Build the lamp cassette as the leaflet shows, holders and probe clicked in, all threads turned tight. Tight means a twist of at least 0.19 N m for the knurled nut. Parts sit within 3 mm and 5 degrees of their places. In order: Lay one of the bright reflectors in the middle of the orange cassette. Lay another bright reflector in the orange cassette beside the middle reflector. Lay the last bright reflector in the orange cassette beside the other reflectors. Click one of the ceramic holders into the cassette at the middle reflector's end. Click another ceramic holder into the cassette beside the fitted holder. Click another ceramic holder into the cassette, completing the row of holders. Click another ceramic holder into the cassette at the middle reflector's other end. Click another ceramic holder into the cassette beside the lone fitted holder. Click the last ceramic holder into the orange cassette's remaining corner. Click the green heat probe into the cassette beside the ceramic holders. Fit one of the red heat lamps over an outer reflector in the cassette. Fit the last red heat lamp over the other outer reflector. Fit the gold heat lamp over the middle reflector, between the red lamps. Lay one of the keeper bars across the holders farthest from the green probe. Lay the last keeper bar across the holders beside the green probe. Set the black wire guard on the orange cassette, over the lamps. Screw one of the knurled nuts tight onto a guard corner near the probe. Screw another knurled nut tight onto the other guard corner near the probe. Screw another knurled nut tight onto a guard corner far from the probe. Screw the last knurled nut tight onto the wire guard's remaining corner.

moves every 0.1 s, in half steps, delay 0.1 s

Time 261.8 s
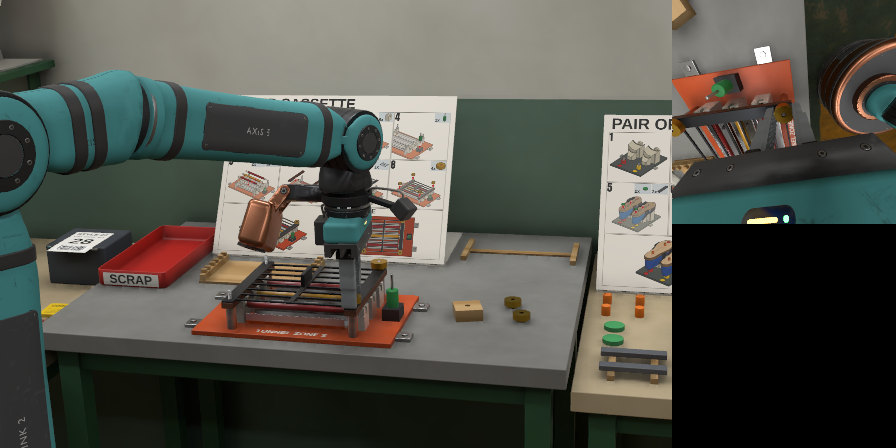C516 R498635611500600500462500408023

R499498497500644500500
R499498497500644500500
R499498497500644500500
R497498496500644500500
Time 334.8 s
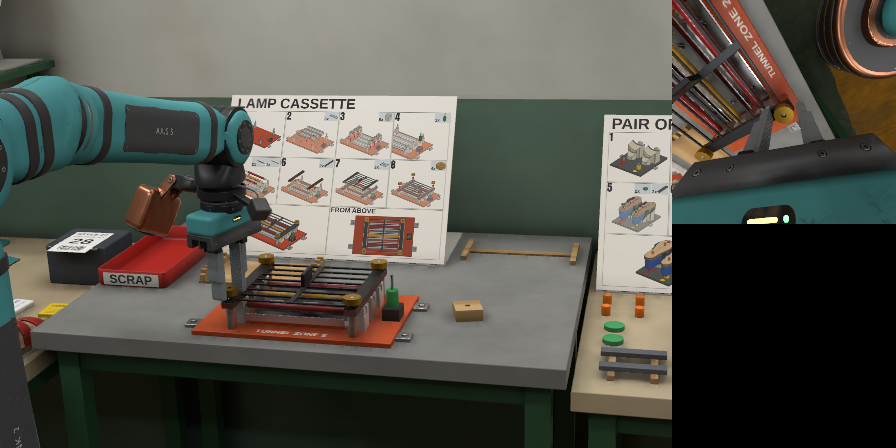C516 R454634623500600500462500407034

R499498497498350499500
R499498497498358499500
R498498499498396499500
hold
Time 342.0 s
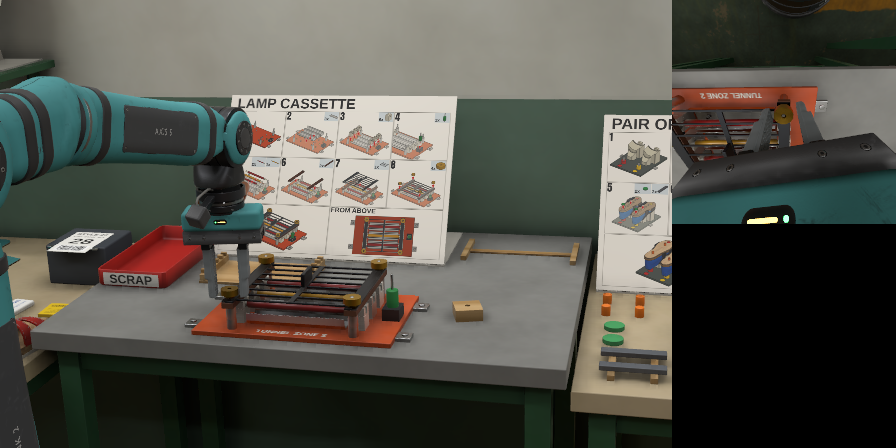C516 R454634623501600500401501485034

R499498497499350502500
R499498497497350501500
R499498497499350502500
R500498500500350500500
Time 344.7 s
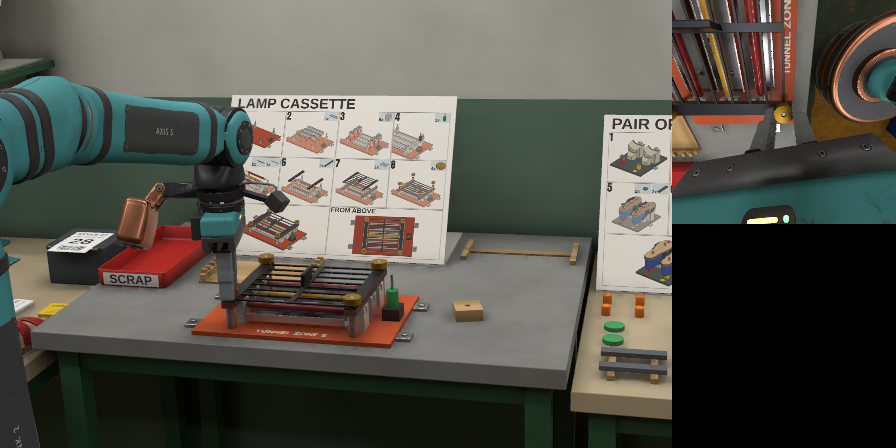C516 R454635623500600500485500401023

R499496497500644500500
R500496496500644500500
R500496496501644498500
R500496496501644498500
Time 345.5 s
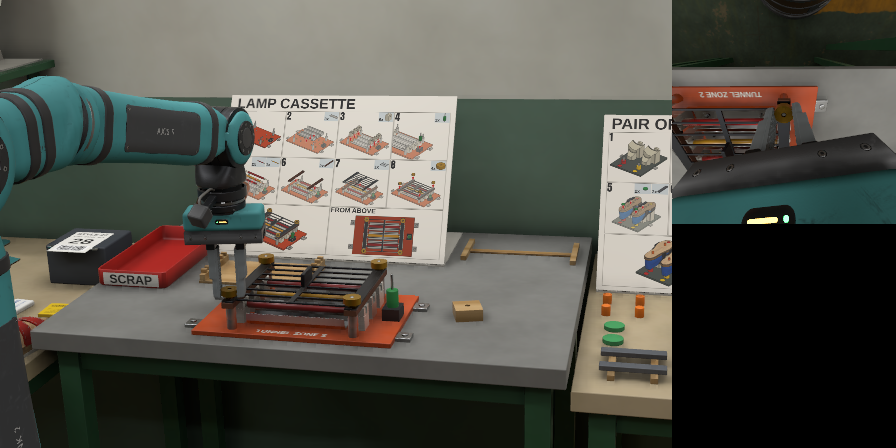C516 R454635623500600500403500524023

R497496496500644500500
R497496496500644500500
R497496496500644500500
R497496496500644500500
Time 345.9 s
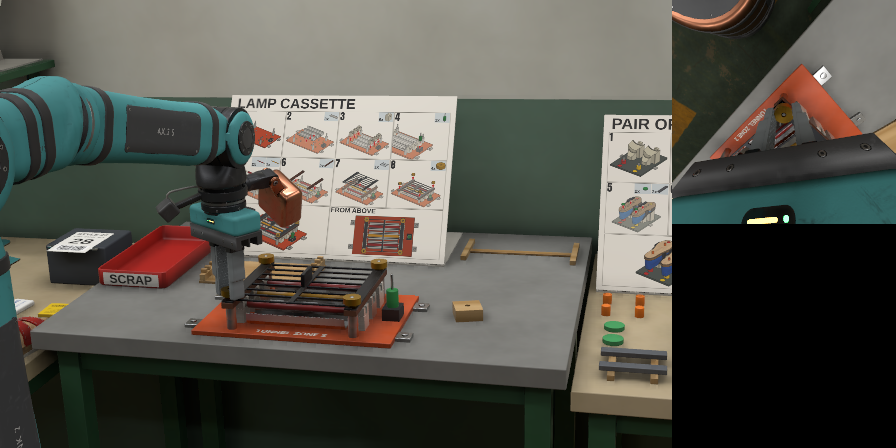C516 R454635623500600500448500586023

R497496496500644500500
R497496496500644500500
R497496496500644500500
R496496498500644500500
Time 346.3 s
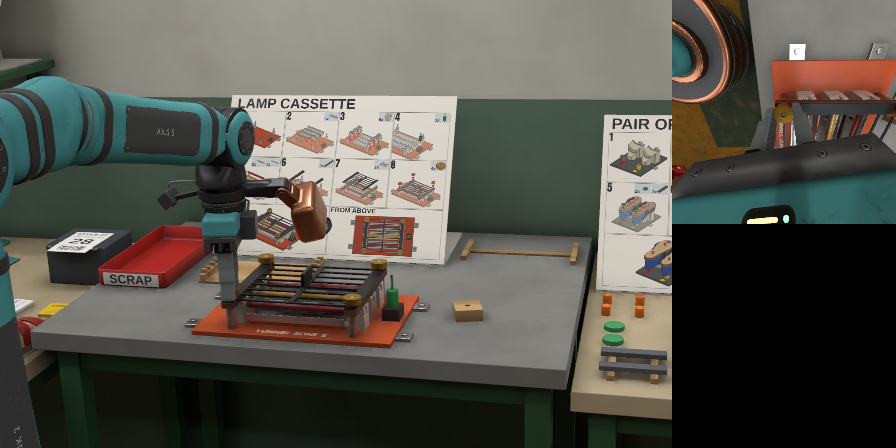C516 R454635623500600500514500599023

R496496498500644500500
R496496498500644500500
R496496498500646500500
R498496499500646500500
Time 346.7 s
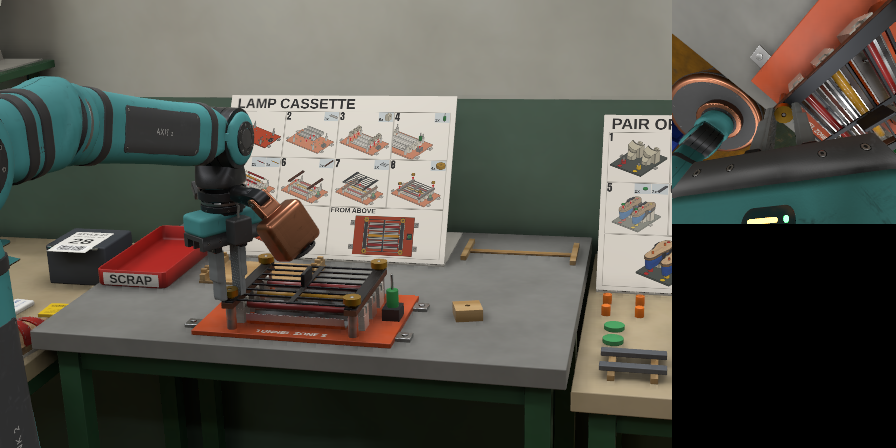C516 R454635623500600500586500552023

R498496499500638500500
R498496499500600500500
R498496499500558500500
hold
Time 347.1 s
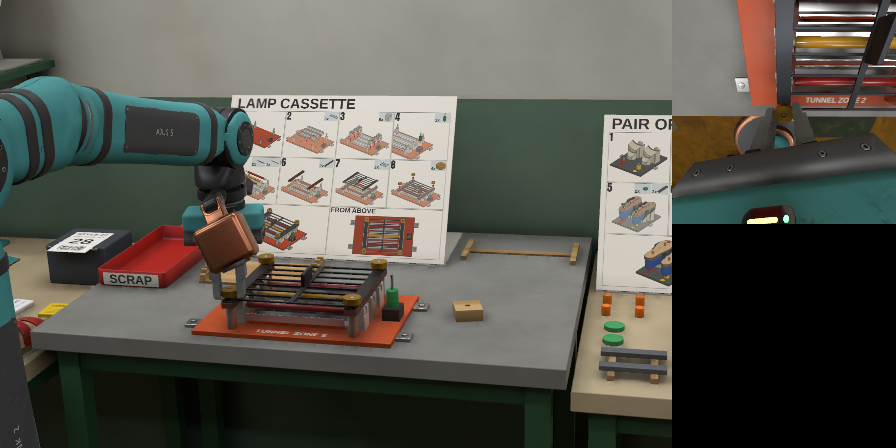C516 R454635623500600500599500486023

R498496499500508500511
hold
R498496499500500500500
hold
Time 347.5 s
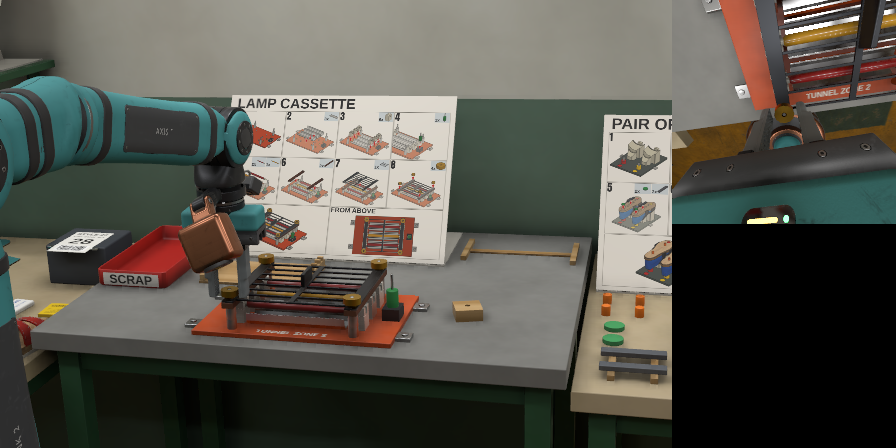C516 R454634623500600500598500480034

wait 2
R501498498500484500500
R501500498500464500500
R501500498500426500500
R499500497500392500500
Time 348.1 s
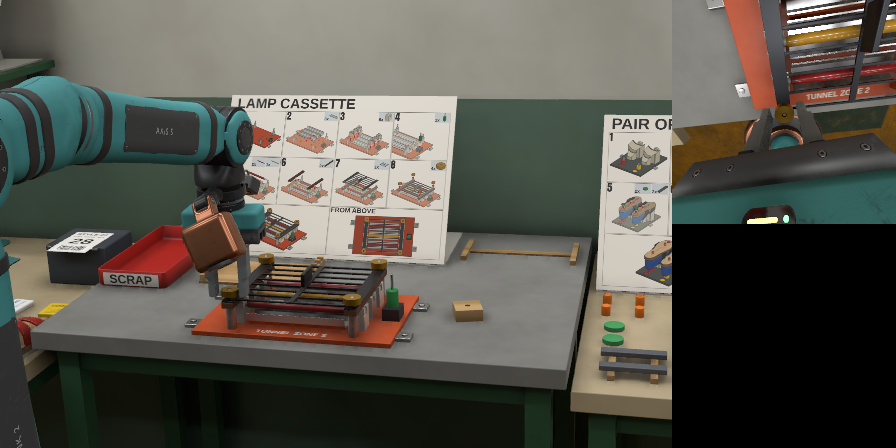C516 R454634623500600500600500490034

R499498497500366500500
R499498497500354500500
R499498497500350500500
R498498499500350500500
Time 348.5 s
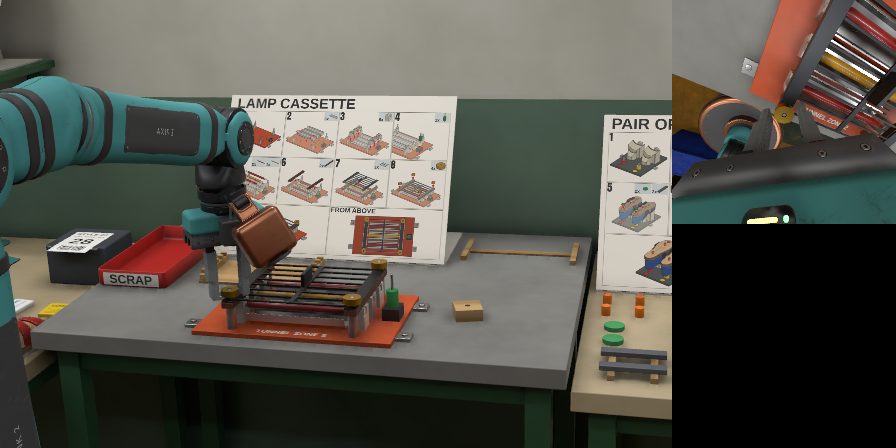C516 R454635623500600500582500557034

R498498499500350500500
R498498499501350498500
R499498497503350499500
R499496497502350501500
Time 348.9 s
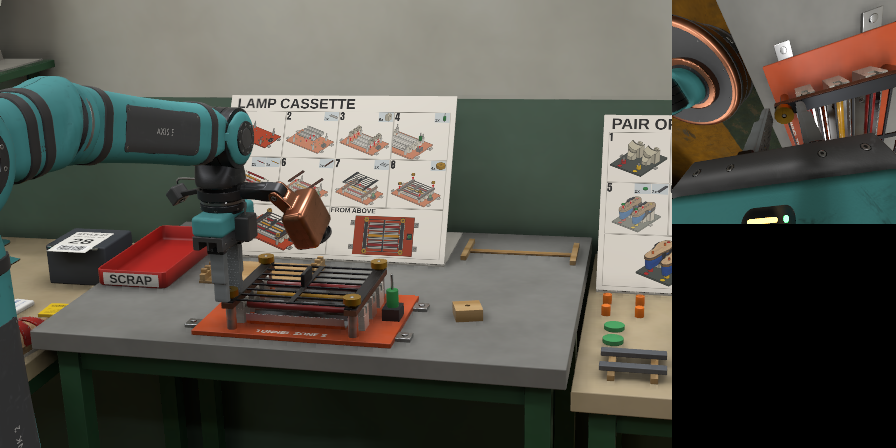C516 R454635623500600499513501599034

R501496498500350500500
R501498498500350500500
R501498498500350500500
R499498497502350501500
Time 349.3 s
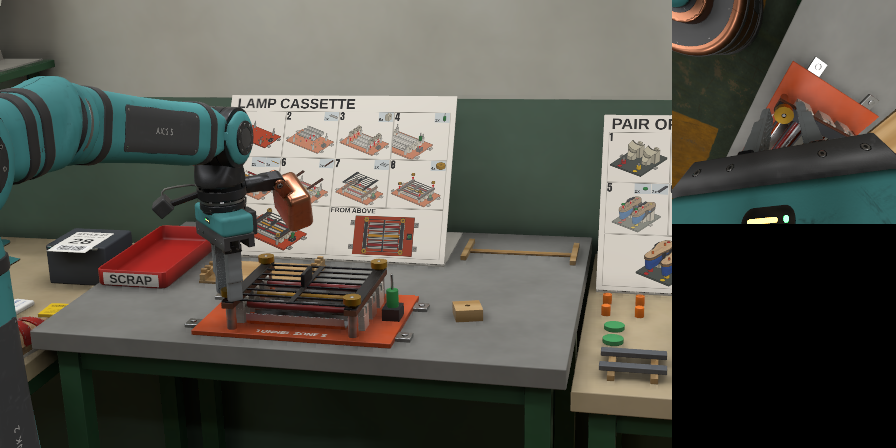C516 R454635623500600499445501583034

R499498497502350501500
R499498497500350500500
R499498497500350500500
R501498498500350500500
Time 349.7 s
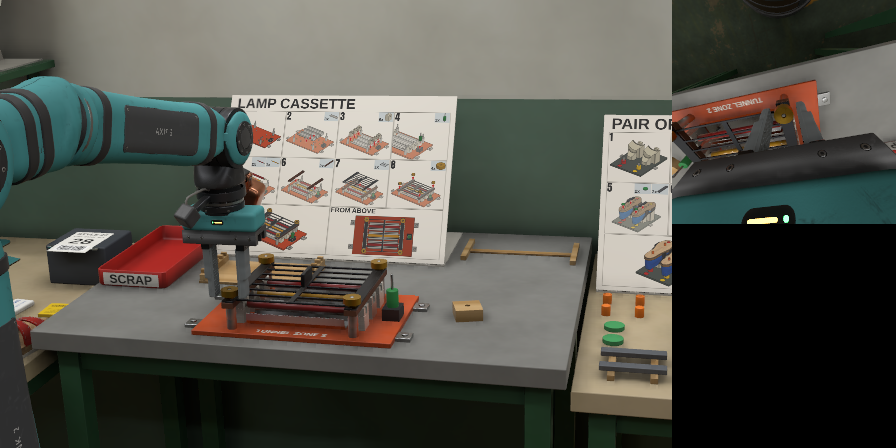C516 R454635623501600500400501506034

R501498498499350502500
R501498498499350502500
R498498499499350502500
R498498499500350500500
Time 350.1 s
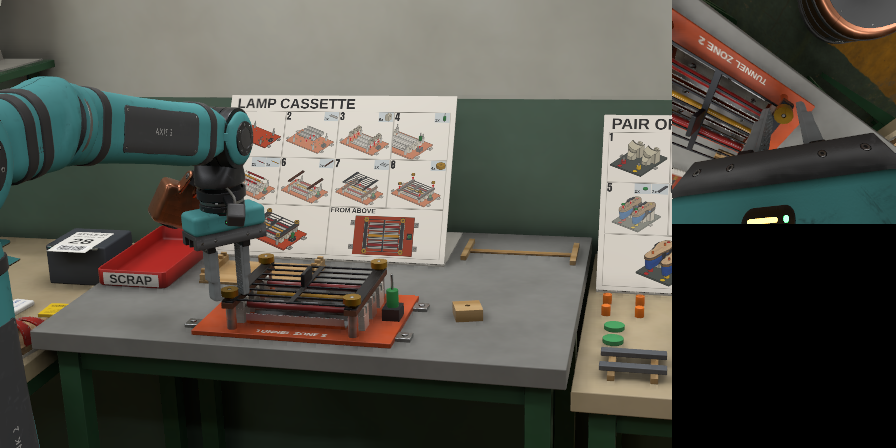C516 R454635623500600500428500430034

R498498499500350500500
R499498497500350500500
R501498498498350499500
R501498498498358499500
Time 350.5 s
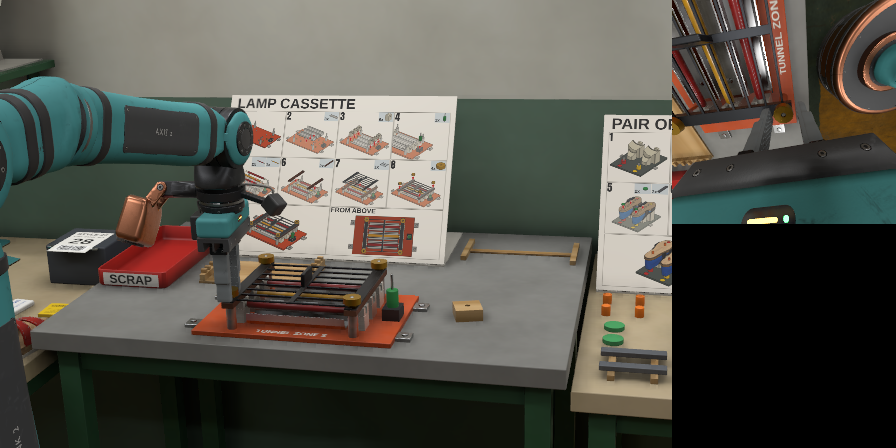C516 R454635623500600501502501400034

R500498500498396499500
R498498499
R498498499500478500500
hold
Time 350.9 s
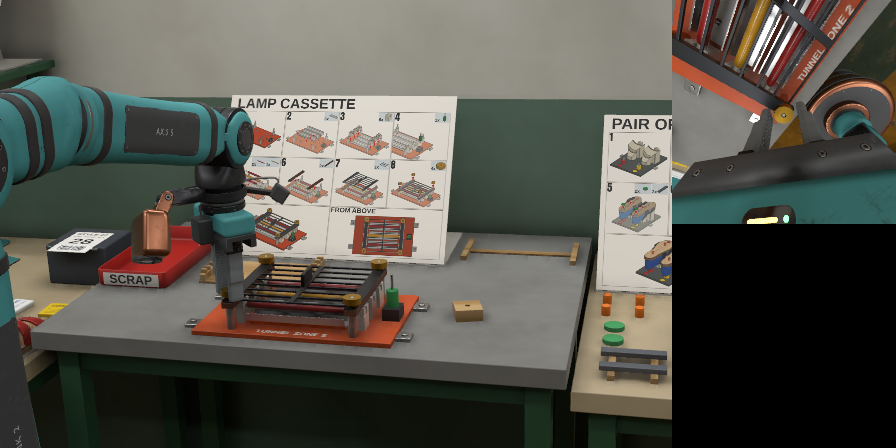C516 R454635623500600500553500415034

hold
hold
R499498497500500500466
hold
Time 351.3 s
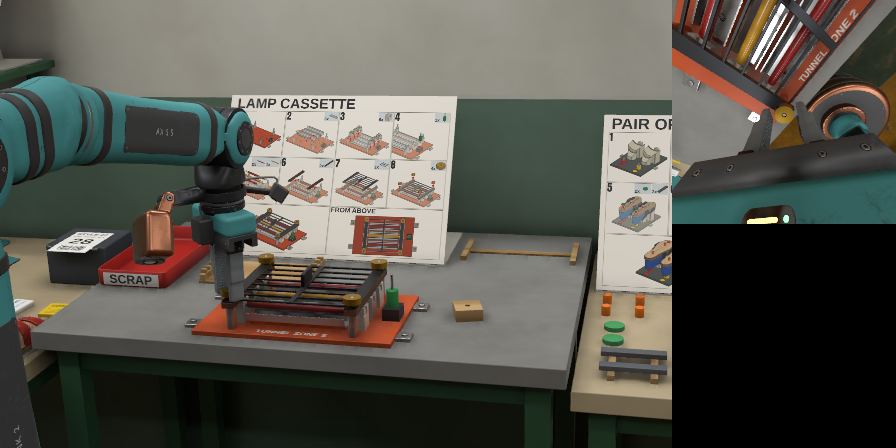C516 R454635623500600500555500417034

hold
hold
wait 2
R499498497500544500500
R499498497500588500500
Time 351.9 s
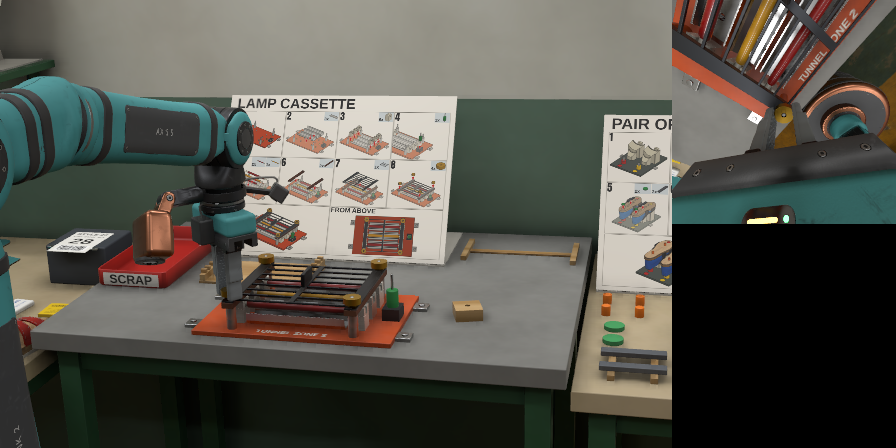C516 R454635623500600500555500417023

R499498497500624500500
R499498497500638500500
R499498497500642500500
R499498497500642500500
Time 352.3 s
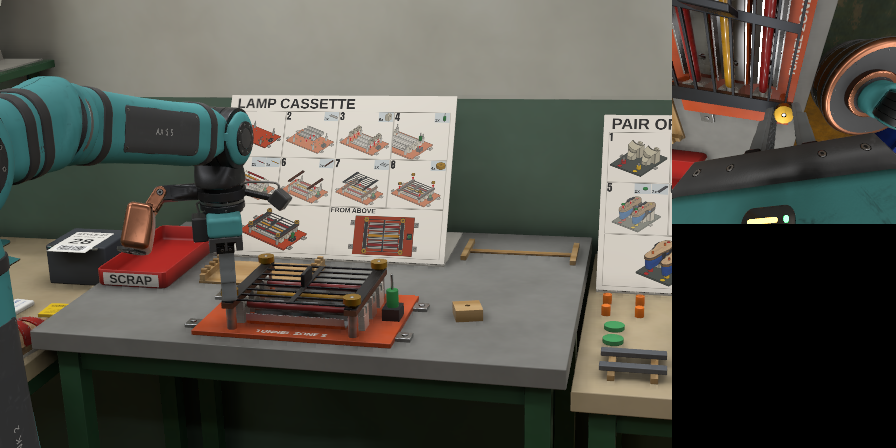C516 R454635623500600500504500400023

R499498497500642500500
R499498497500642500500
R499498497500644500500
R499498497501644498500
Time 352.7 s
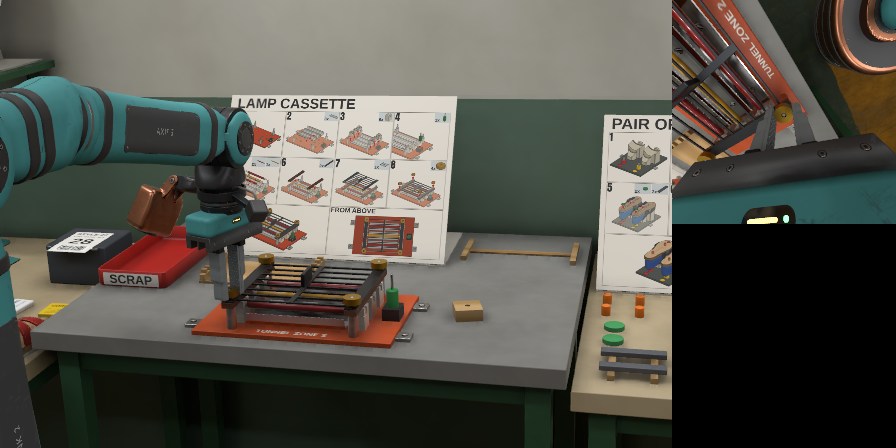C516 R454635623500600500426500433023

R499498497501644498500
R499496497501644498500
R499496497501644498500
R499496497501642498500
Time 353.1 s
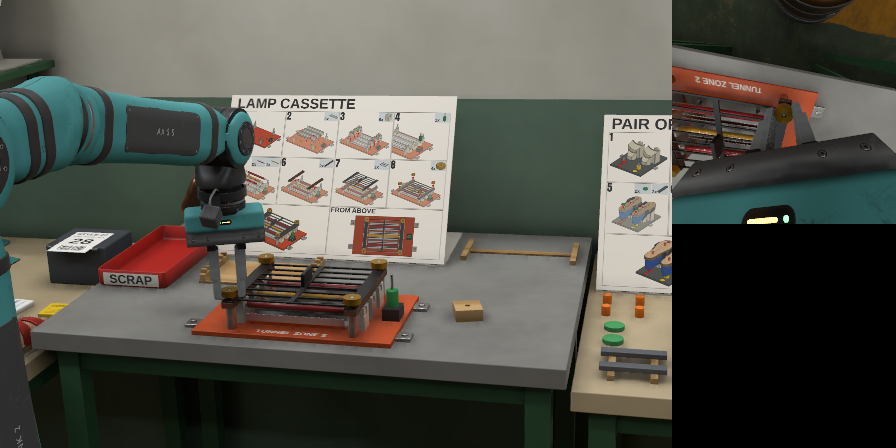C516 R454635623500600500400500496023

R499496497501642498500
R497496496501642498500
R497496496500644500500
R497496496500644500500
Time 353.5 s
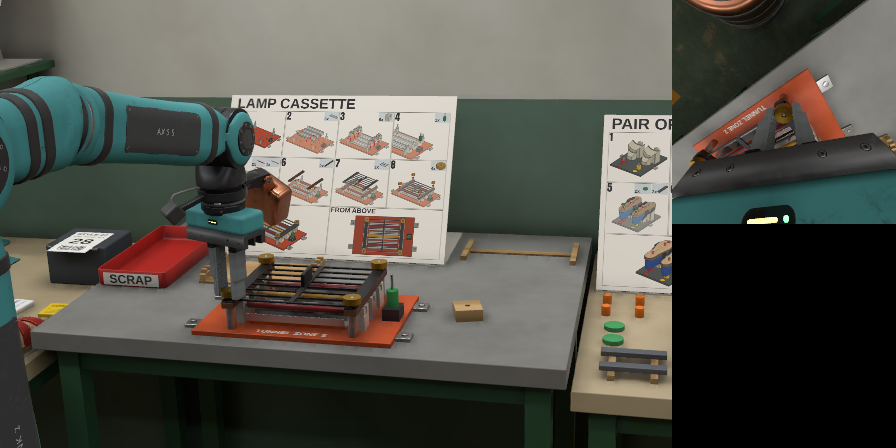C516 R454635623500600500433500574023

R497496496500644500500
R497496496500644500500
R497496496500642500500
R497496496500642500500
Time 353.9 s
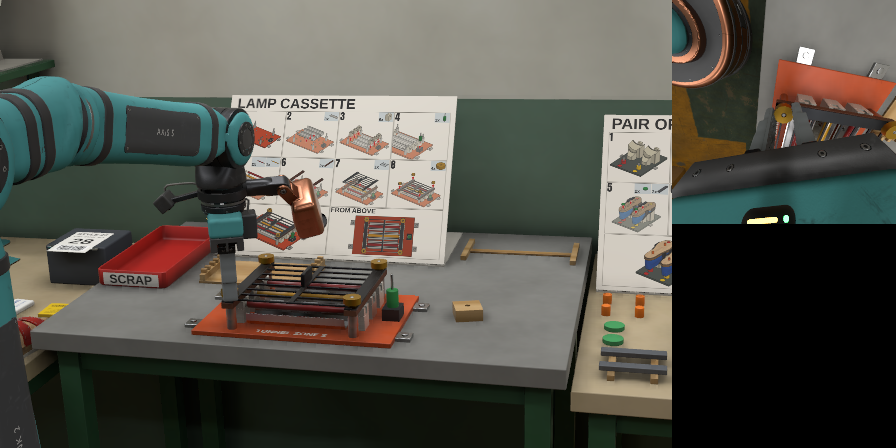C516 R454635623500600500496500600023

R497496496500642500500
R496496498500644500500
R498496499500644500500
R498496499500644500500
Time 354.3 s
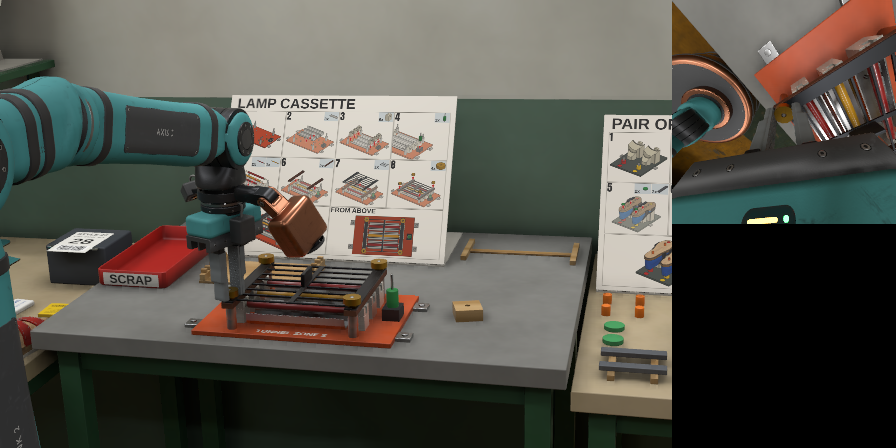C516 R454635623500600500574500567023

R498496499500642500500
R498496499500636500500
R498496499500600500500
hold
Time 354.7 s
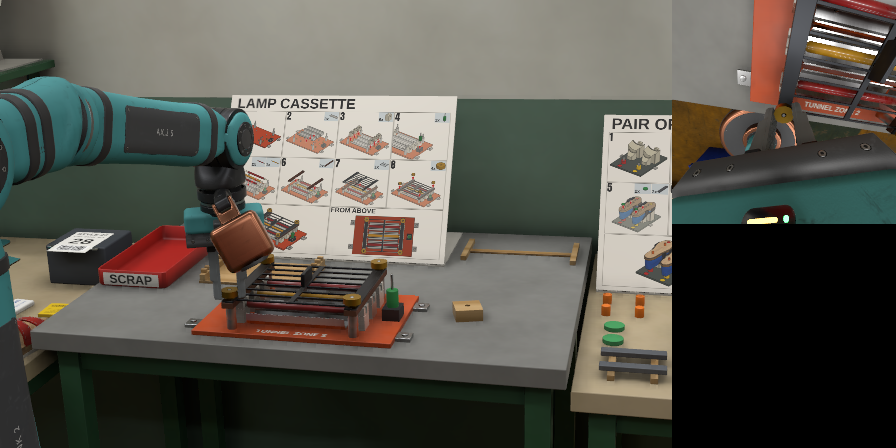C516 R454635623500600500600500496023

hold
R498496499500506500511
hold
hold
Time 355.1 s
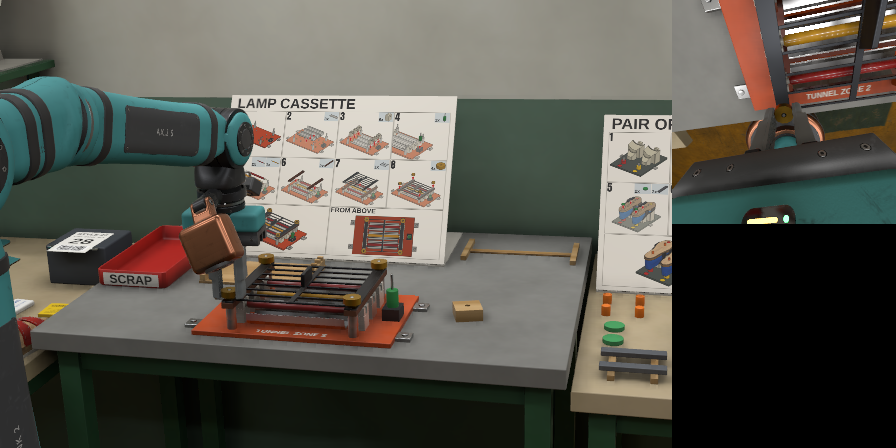C516 R454635623500600500598500480031

hold
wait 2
R499498497500484500500
R499500497500464500500
R499500497500426500500
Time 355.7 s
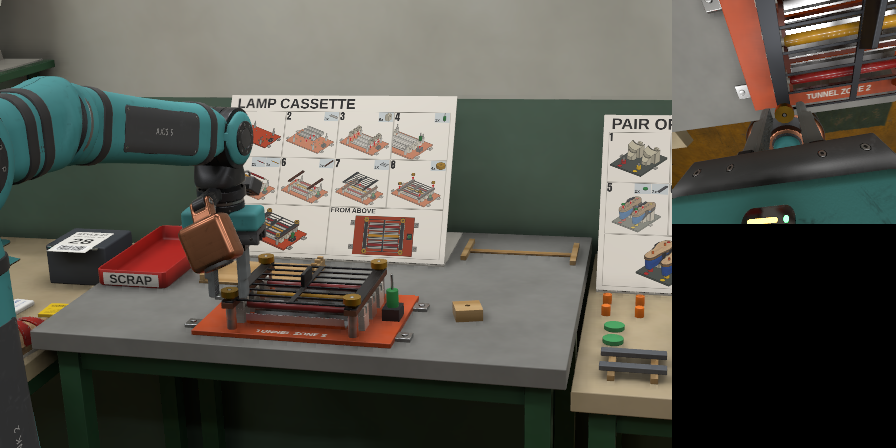C516 R454635623500600500598500481034

R501500498500390500500
R501498498500364500500
R501498498500354500500
R499498497500350500500
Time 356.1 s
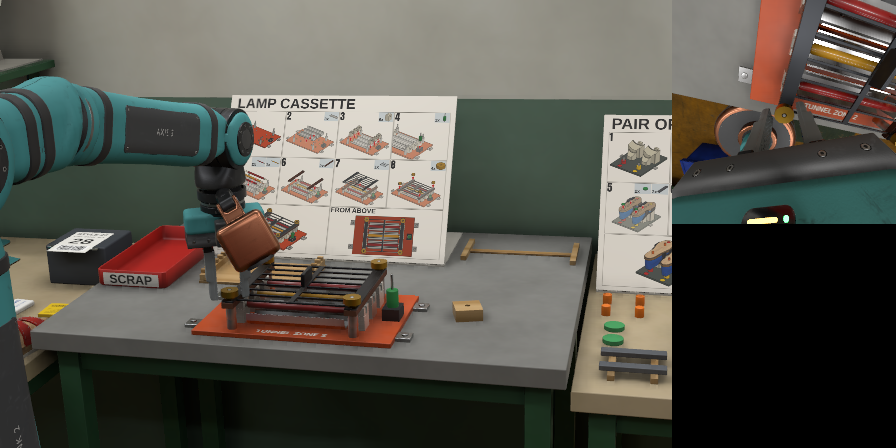C516 R454635623500600500592500540034

R499498497500348500500
R498498499500348500500
R498496499503348499500
R498496499503350499500
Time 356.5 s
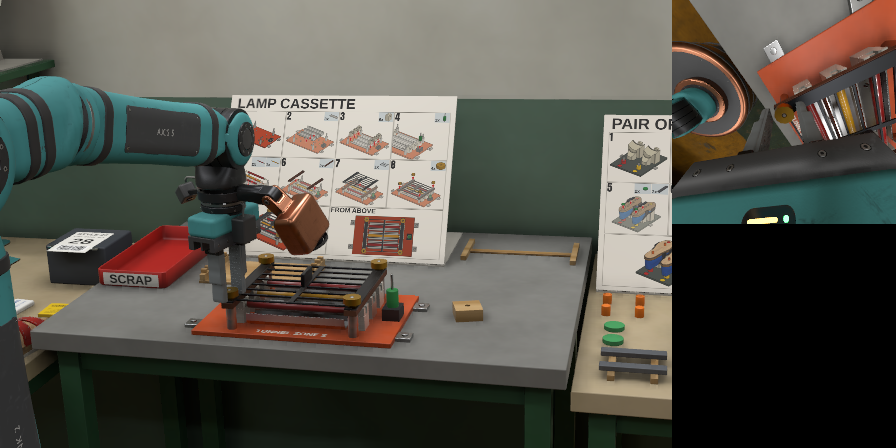C516 R454635623500600499532501595034

R499496497502350501500
R499498497500350500500
R501500498500348500500
R501498498500348500500
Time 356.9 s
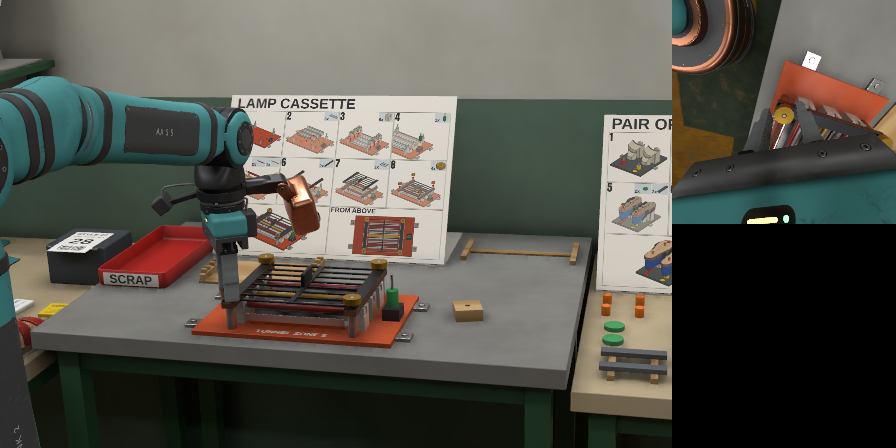C516 R454635623500600499452500588034

R499498497500348500500
R499498497500348500500
R499498497502350501500
R501498498502350501500
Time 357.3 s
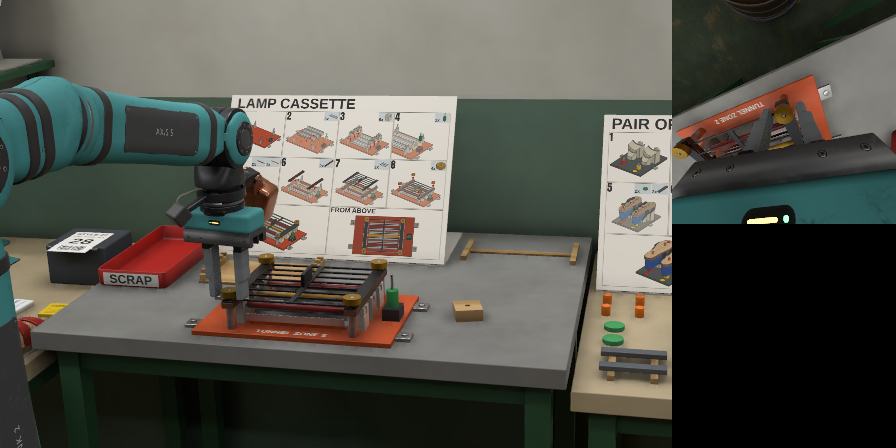C516 R454635623501600499403501523034

R501498498499350502500
R501498498500348500500
R498498499500348500500
R498498499500348500500
